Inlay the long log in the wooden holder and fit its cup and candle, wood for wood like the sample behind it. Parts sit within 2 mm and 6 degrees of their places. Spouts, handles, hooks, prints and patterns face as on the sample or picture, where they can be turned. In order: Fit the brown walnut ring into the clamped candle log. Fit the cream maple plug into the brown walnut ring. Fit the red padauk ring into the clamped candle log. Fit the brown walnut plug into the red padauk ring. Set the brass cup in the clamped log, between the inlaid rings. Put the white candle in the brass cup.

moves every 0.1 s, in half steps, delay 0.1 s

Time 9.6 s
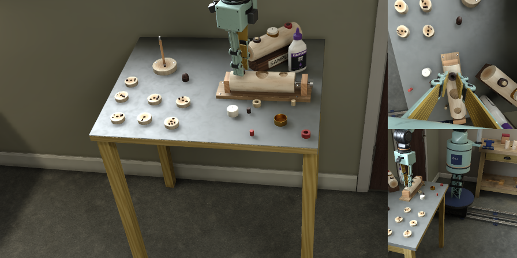C540 R507749614500600500549500587025e588588575

R500508500500500500500
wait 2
R500504500500500500510
R500500500500500500508
hold
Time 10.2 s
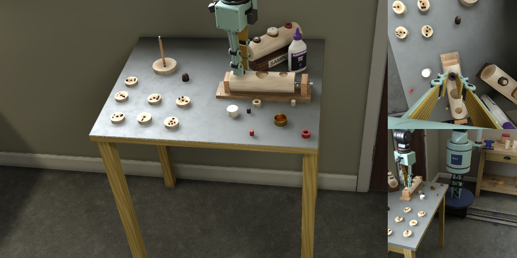C540 R507749614500600500550500587025e588588575

hold
R498492501
R498484501
R500480500
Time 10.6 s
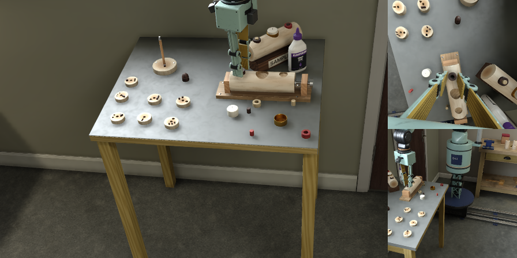C540 R507748614500600500550500587033e588587575

R500484500
R500490500
hold
hold
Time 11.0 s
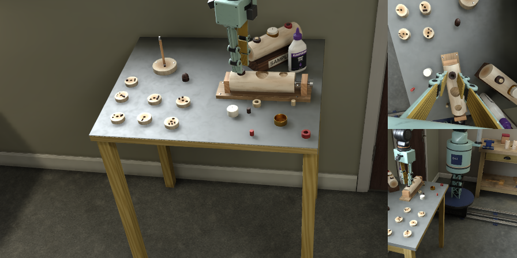C540 R507745614500600500550500587033e589586575

hold
R500500500500500500477
hold
hold
hold
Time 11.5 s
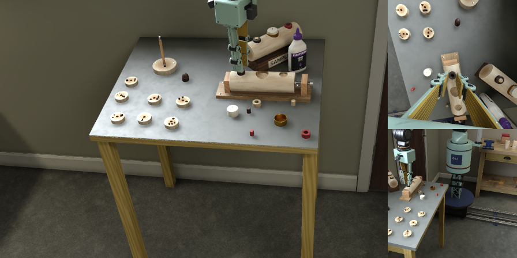C540 R507745614500600500550500587012e589586575

hold
hold
R500506500
R500516500
R500524500
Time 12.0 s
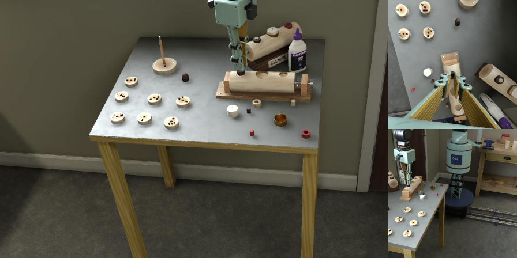C540 R507746614500600500550500587010e589586575

R500522500
R500522500
R500528500
R500528500
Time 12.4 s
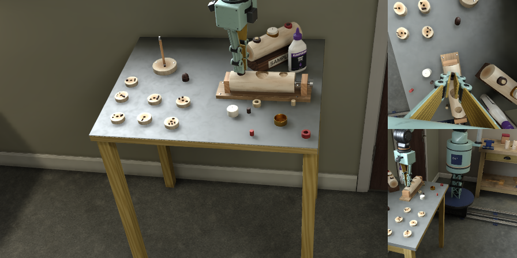C540 R507748614500600500550500587010e588588575

R502534499
R502542499
R500546500
R500550500
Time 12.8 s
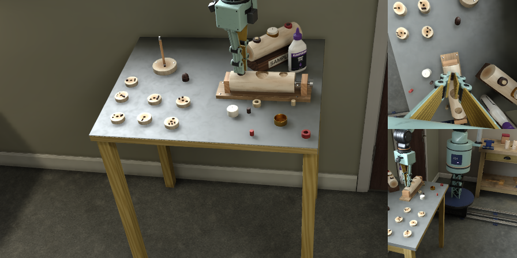C540 R507749614500600500550500587010e588588575

R500552500
R502548499
R502538499
R502526499
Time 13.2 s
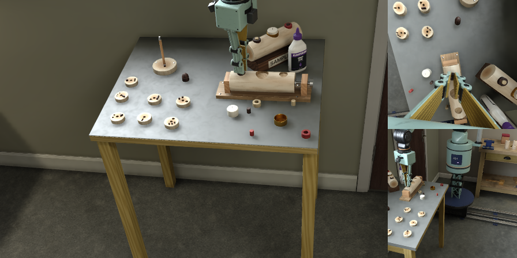C540 R507749614500600500550500587010e588588575

R502514499
R502506499
hold
hold
R502490499500500500522
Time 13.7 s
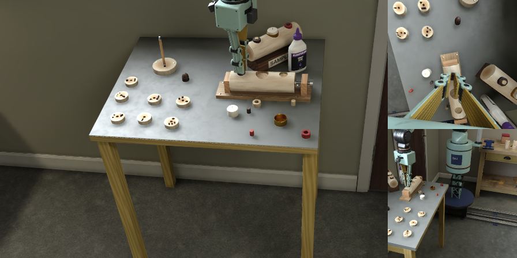C540 R507748614500600500550500587010e588588575

R502472499
R502446499500506500500
R505428497499514498500
R510408494499522498500
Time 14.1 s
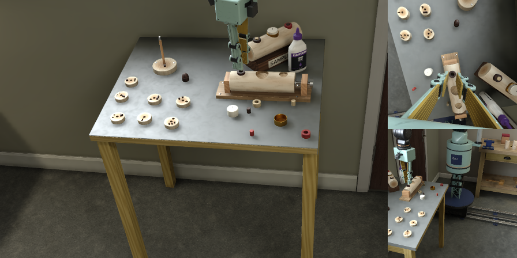C540 R507739614500600500554500584032e592582573

R517394490500530500500
R525390483500534500500
R536394475499534498500
R552410466498532497500
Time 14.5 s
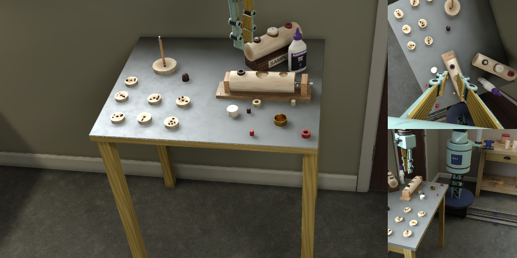C540 R512717611499600501571500570032e603567568

R569426455498534497500
R581464448499534498500
R585504443498534497500
R582546445498534497500
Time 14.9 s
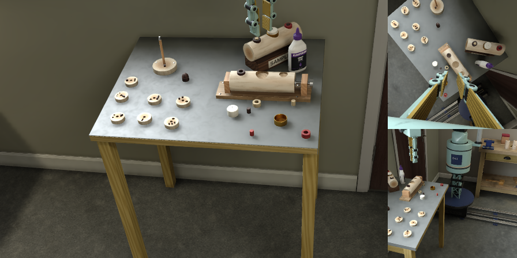C540 R528708601498600501586501550032e616553560

R571572454498534497500
R557592463498532497500
R542602472498532497500
R533608477498534497500
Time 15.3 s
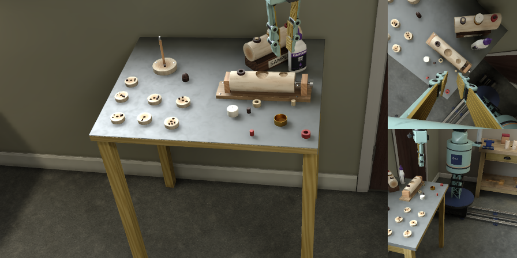C540 R541726592499600501596500528032e614554559

R526610484497534499500
R519602489498532501500
R512592493500532500500
R507576496500534500500
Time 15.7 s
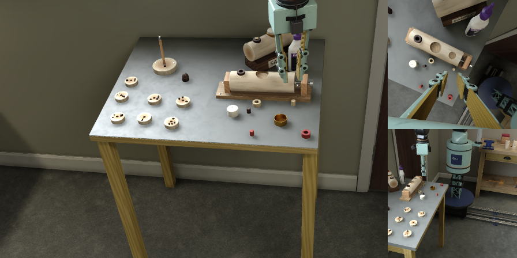C540 R545747590500600500600500504032e604564563

R503560498500532500500
R503542501500528500500
R500530500500522500500
R500516500501516502500
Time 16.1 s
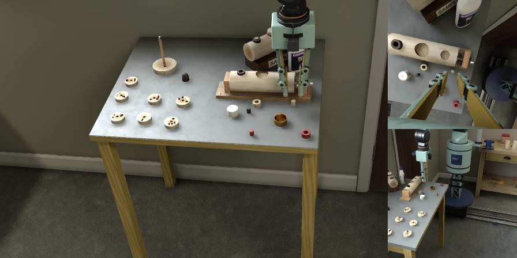C540 R545757590501600500599499483032e599571566

R502510499501508502500
R502504499500504500500
hold
hold
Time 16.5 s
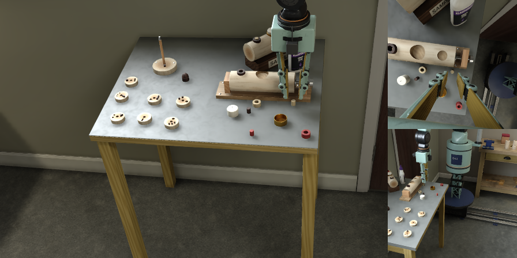C540 R545759589500600500598500478032e598571566

hold
R500508500
R500518500
R498530501
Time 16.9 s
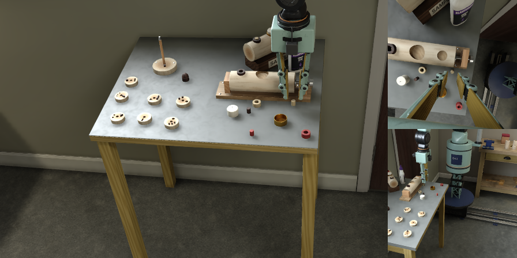C540 R545761589500600500598500478032e597572567

R498532501
R500530500
R500524500
R500514500
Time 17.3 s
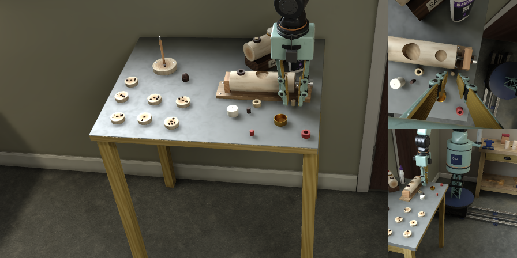C540 R545767590501600500598499479032e594577568

R500506500
R500502500
hold
hold
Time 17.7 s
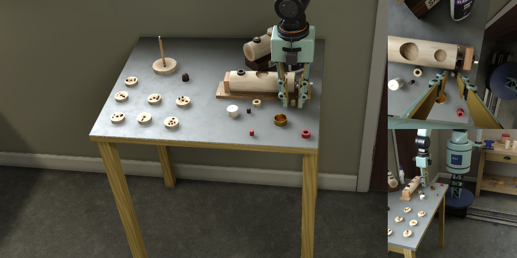C540 R545768590500600500598500479032e593578568

hold
R500500500500500500468
hold
hold
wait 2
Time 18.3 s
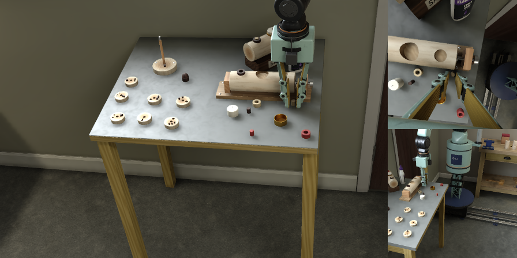C540 R545768590500600500598500479012e593577568

hold
hold
hold
R500492500
R500480500
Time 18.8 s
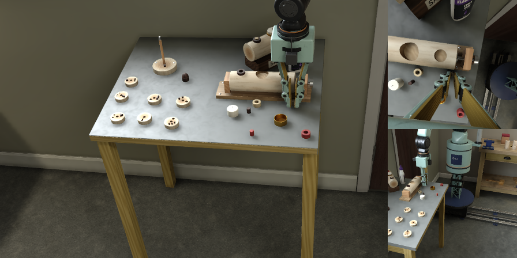C540 R545768590500600500598500479011e593577568

R498460501500498500500
R497444502500496500500
R491426505500492500500
R481412511500488500500
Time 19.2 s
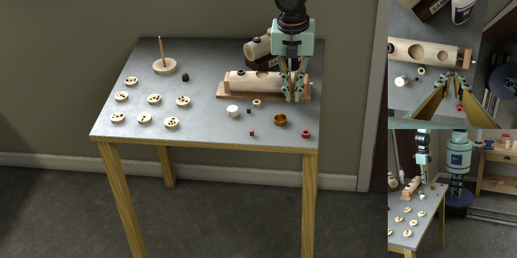C540 R545758590500600500598500480011e599570566

R469408519499486498500
R456412527499486498500
R441428534499486498500
R427444542500486500500
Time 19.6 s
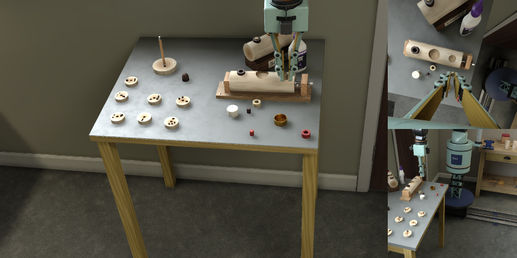C540 R537739594500600500600500490011e605563564

R417470548500486500500
R412492552500486500500
R414512550501486502500
R424528544502486503500
